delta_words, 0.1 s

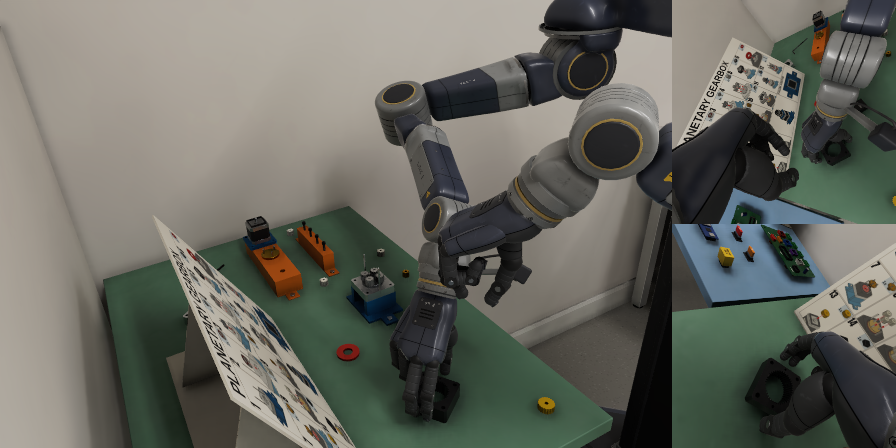R 88 579 562, 0 100 0, -51 0 -86, 76, tips 15 1 125, 23 92 125, 6 92 125, -10 40 66, -22 40 60. L 129 372 504, 0 100 0, 87 0 -49, 8, tips 15 -30 124, 15 -64 125, 6 -43 74, -10 -40 65, -22 -39 60. Base. Camera 607, -4 47 88, 100 9 0

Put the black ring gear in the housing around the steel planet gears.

R left 1 down 8 near 1 tipaway 0 open 1t500500500i500500501m500500500r500500500l500500500 L right 0 tipaway 0 open 1t500500500i500501500m500500500l500500500 B500500500
